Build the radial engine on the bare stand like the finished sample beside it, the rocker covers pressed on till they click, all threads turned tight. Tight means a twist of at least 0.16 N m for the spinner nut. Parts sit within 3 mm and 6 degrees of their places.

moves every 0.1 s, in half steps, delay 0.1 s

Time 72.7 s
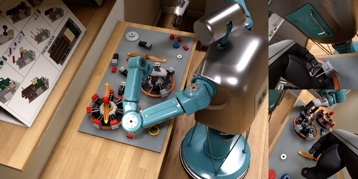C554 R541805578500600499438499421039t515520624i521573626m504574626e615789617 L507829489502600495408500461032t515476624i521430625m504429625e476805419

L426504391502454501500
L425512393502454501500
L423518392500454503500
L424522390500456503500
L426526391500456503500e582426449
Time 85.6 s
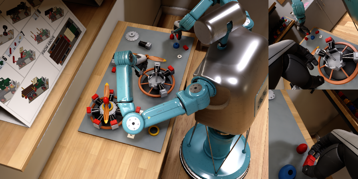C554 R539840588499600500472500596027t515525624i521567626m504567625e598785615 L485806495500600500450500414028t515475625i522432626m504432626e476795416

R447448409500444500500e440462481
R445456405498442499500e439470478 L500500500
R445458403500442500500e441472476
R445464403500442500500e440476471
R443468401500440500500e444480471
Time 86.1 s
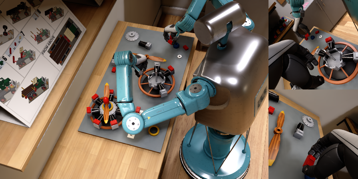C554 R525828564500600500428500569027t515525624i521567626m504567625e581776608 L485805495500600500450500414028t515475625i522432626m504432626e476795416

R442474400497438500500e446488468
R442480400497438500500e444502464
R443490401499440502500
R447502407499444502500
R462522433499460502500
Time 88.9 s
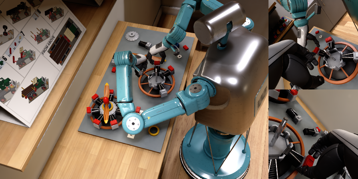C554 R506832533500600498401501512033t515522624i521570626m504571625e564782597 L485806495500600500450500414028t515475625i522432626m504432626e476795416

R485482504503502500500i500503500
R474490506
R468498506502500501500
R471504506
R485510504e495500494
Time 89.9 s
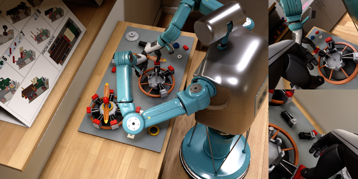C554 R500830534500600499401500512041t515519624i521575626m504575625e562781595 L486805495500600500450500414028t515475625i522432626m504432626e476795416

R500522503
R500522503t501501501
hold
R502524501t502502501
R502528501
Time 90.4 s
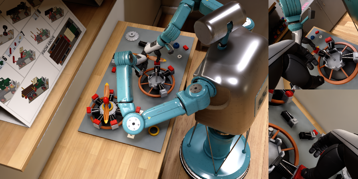C554 R500830534501600499401501512041t514518624i521575626m504575625e562781595 L486806495500600500450500414028t515475625i522432626m504432626e476795416

hold
R502528501
hold
hold
R502510501t503502501
R504492505t504503500
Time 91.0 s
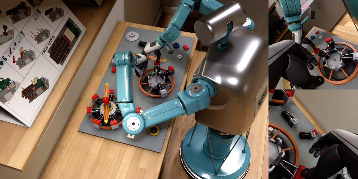C554 R500830534501600499401501512041t514519624i521575626m504575625e562781595 L486805495500600500450500414028t515475625i522432626m504432626e476795416

R509478519
R518468540t501500500
R532464568t498498500e563480549
R541462592500498500500e588480559
R548458604
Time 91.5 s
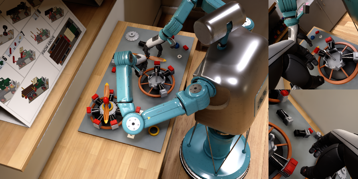C554 R503825542500600500401500512039t517521625i521575626m504575625e569778601 L485805495500600500450500414028t515475625i522432626m504432626e476795416

R549456605
R548458604
R548458604500498500500
R548458604
R546460600e589496513
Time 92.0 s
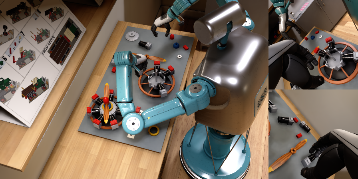C554 R516813570500600499401500511040t515519625i521575626m504575625e597776614 L485806495500600500450500413028t515475625i522432626m504432626e476795415

R537468584501500498500e570494506
R527476562
R515488533
hold
R500500500
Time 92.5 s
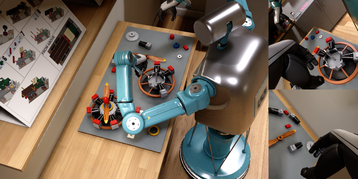C554 R525806589500600499401500510040t515519625i521575626m504575625e613776616 L485805495500600500450500413028t515475625i522432626m504432626e476795416

hold
hold
B499500503
B495500513
B489500527
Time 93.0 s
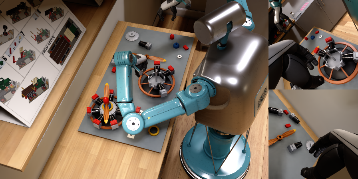C554 R524806588500600500400500510040t515519625i521575626m504575625e612776616 L485806494500600500450500413028t515475625i522432626m504432626e477795413

B484500541
B480499552
B476498562
B473498569
B472498572
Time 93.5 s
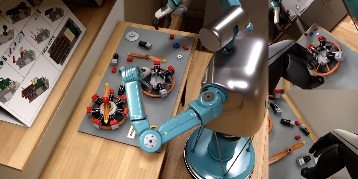C554 R514806567501600500400501491040t515519625i521575626m504575625e593776609 L493806467500600500467500405028t515475625i522432626m504432626e503795384

B472498573
B473498571
B474498567
B477499559
B481499549
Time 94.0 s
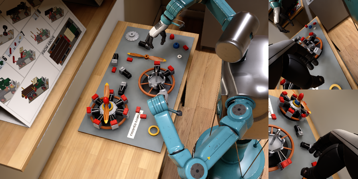C554 R507806537501600500406501467040t515519625i521575626m504575625e575776599 L511806435500600500491500400028t515475625i522432626m504432626e536795360

B486499536
B492500523
R499500502
hold
hold
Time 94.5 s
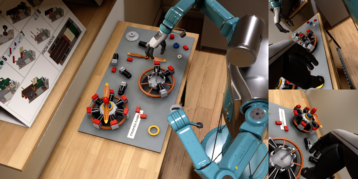C554 R506806522500600500410500456040t515519625i521575626m504575625e567776592 L523806421500600500503500400028t515475625i522432626m504432626e556795349

hold
hold
hold
hold
R482512504500496500500t500498500i500502500m500502500
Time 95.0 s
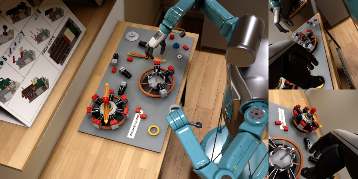C554 R506806522500600500410500456040t515519625i521575626m504575625e567776592 L522806422500600500503500400028t515475625i522432626m504432626e556795349

R462528507500494500500
R440546511500490500500
R425556514500486500500
R415564517500484500500
R413566518499486502500
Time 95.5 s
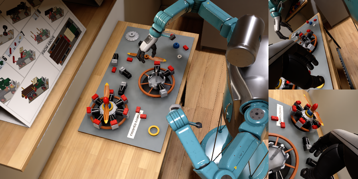C554 R490817525501600500415501447044t515518625i521576626m504576625e561782588 L523806422500600500503500400028t515475625i522432626m504432626e556795349

R413566518500486503500
R413564518500484503500e457524461
R413564518502484501500
R417560516500486503500
R437554511499490502500
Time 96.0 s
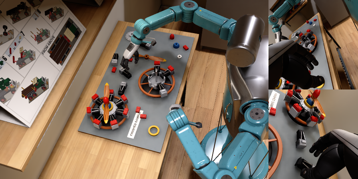C554 R468834530501600500423500436044t515518625i521576626m504577625e549790577 L523806422500600500503500400028t515475625i522432626m504432626e556794349

R462542507499494502500
R483522503
R494508501502498501500
hold
hold
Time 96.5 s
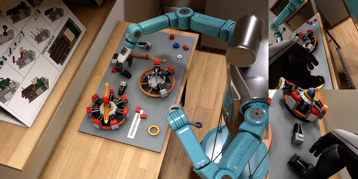C554 R462840531500600500425500434044t515518625i521576626m504577625e546793573 L523805422500600500503500400028t515475625i522432626m504432626e556795349

hold
R500518500500502500500
R500538500
R500546500500502500500
R500538500t500504500i500496500m500497500
R500528500t500506500i500494500m500495500
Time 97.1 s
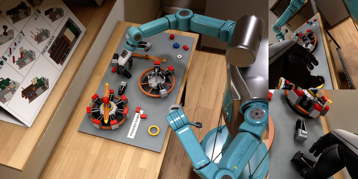C554 R462846531500600500425500434044t515518625i521576626m504577625e546796572 L523806422500600500503500400028t515475625i522432626m504432626e556795349

R500516500t500506500i500494500m500495500
R500508500t500505500i500494500m500495500
Rt500505500i500494500m500495500
Rt500505500i500494500m500495500
Rt500500499i500499500m500495500
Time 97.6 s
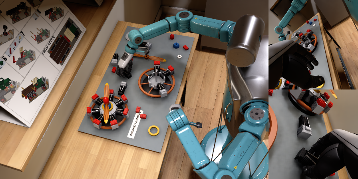C554 R462850531500600500424500435030t515524625i521568626m504569626e546798572 L523806422500600500503500400028t515475625i522432626m504432626e556795349

Rt500508498i499494498m500498499
Rt501516496i499490497m500497498
Rt502523494i499486496m500495498
hold
Rm500494498
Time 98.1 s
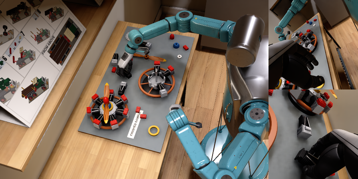C554 R462850531500600500424500435027t515525624i521567626m504568625e546798572 L523806422500600500503500400028t515475625i522432626m504432626e556795349

R502488497500496500500
R509468491500490500500t502520494
R525448476500474500500e504476508
R547436455500450500500e499474504
R565432441500430500500e494474498
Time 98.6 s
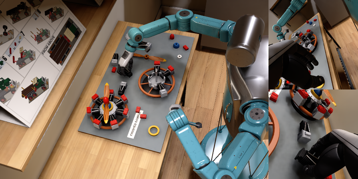C554 R465845529500600500431500428027t515526624i521567626m504568625e546796573 L523806422500600500503500400028t515475625i522432626m504432626e556795349

R573432434498422499500
R575440431500420497500
R574452430501420498500
R563482442500434500500
R539516464498458499500
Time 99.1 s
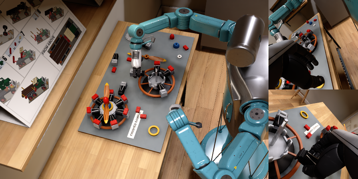C554 R485828510499600501497501400027t515526624i521567626m504568625e543791568 L523806422500600500503500400028t515475625i522432626m504432626e556795349

R519530484500480497500
R506520495
R502506497500498500500
hold
hold
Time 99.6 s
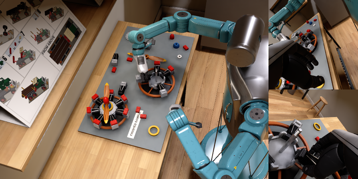C554 R488832507500600500511500401027t515526624i521567626m504568625e542793567 L523806422500600500503500400028t515475625i522432626m504432626e556795349

hold
R500504503499500504500
R502508504497500508500
R502510504
R500512500
R500512500500500503500
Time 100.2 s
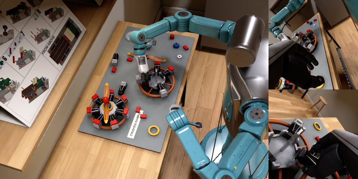C554 R489834507497600499511499401027t515526624i521567626m504568625e543795569 L523805422500600500503500400028t515475625i522432626m504432626e556795349

R500512500499500504500
R502512501499500504500
R500512500499500504500
R500512500
R500512500e502498504
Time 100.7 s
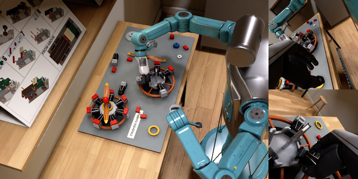C554 R489837507493600498511499401027t515526624i521567626m504568625e544796570 L523806422500600500503500400028t515475625i522432626m504432626e556795349

R500512500
R500510500501500498500
R500508500
R500506500500500497500
hold
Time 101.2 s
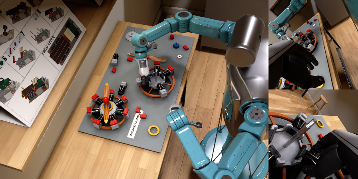C554 R489840507494600499511499401027t515526624i521567626m504568625e544797570 L523806422500600500503500400028t515475625i522432626m504432626e556795349

hold
R500498500t501518495i500487496
Rt500508498i500494498m500497499
Rt500499500i500501500m500501500
Rt500499500
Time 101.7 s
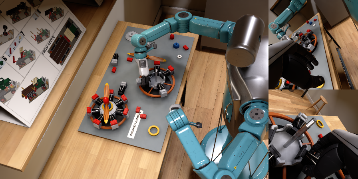C554 R489840507495600498511499401027t515526624i521567626m504568625e544797570 L523806422500600500503500400028t515475625i522432626m504432626e556795349

R500498500t500499500i500502500m500502500
R500494500t500498500i500502500m500502500
R500488500t500497500i500504500m500504500
R500480500m500502500
R499462502500502500500t500494500i500506500m500506500
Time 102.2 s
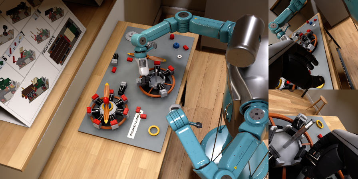C554 R489838507495600498511499401035t515522624i521572626m504572626e544796570 L523806422500600500503500400028t515475625i522432626m504432626e556795349

R493446510500508500500t500496500m500504500
R469448539501538498500
R442462569501568498500
R428484588500586497500e524478535
R423498595500592497500e523480529
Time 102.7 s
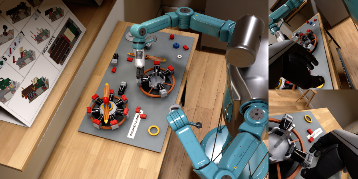C554 R480827517495600500477499403044t515518624i521577626m504577626e547790575 L523806422500600500503500400028t515475625i522432626m504432626e556795349

R420508595500594497500e517486520
R421516594498594499500e507492510
R420522595498594499500e500494500
R422524597498594499500
R424530593499592502500
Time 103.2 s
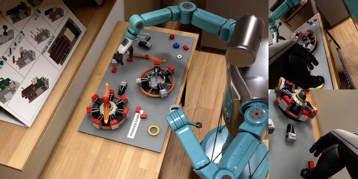C554 R460830542500600501412500453044t515518624i521577626m504577626e548787576 L523806422500600500503500400028t515475625i522432626m504432626e556795349

R426534587499586502500
R444540566500566500500
R466542540502542501500
R486530519502520501500
R495512506
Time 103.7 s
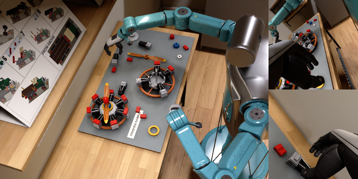C554 R447838559500600499400500508044t515518624i521577626m504577626e542789568 L522806422500600500503500400028t515475625i522432626m504432626e556795349

hold
hold
hold
R498522499
R498542499
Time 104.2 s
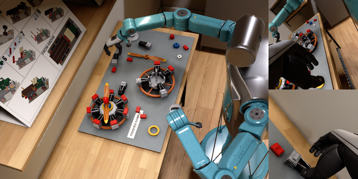C554 R446840560500600500401500511044t515518624i521577626m504577626e542791567 L523806422500600500503500400028t515475625i522432626m504432626e556795349

R498550499
R498540499t500504500i500496500m500497500
R501528498t500506500i500494500m500494500
R500516500t500506500i500494500
R500508500t500505500i500493500m500494500
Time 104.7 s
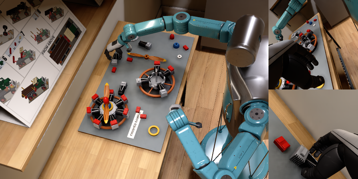C554 R446850559500600500401500511036t515522624i521572626m504573626e542795566 L523806422500600500503500400028t515475625i522432626m504432626e556795349

Rt500504500i500493500m500494500
Rt500504500i500493500m500494500
Rt500503499i500496499m500499499
Rt501512497i500493497m501498498
Rt502519495i499489496m501496498
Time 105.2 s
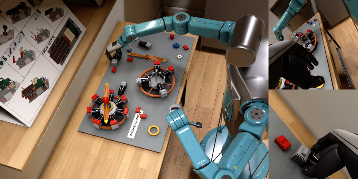C554 R446851559500600500401500511029t515523625i521567626m504567626e542795565 L523806422500600500503500400028t515475625i522432626m504432626e556795349

Rt502521494i499487496m500494498
hold
hold
R506476492500502500500e505478511
R515452479500504500500
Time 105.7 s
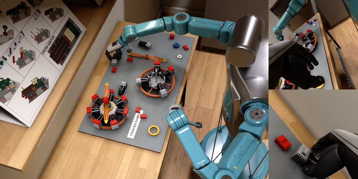C554 R446851559500600500401500511027t515526624i521567625m504568625e542796565 L523806422500600500503500400028t515475625i522432626m504432626e556795349

R537440453500510500500
R556444430501516498500
R567446412501518498500
R572448404500518500500
R575452401500520500500
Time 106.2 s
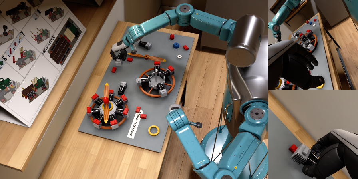C554 R458836543500600500402500522027t515526624i521567625m504568625e547785574 L523806422500600500503500400028t515475625i522432626m504432626e556795349

R575456401498520499500e492468487
R574458398500520497500e486466475
R576464400500520497500e478470462
R578470396501520498500
R578480396501520498500
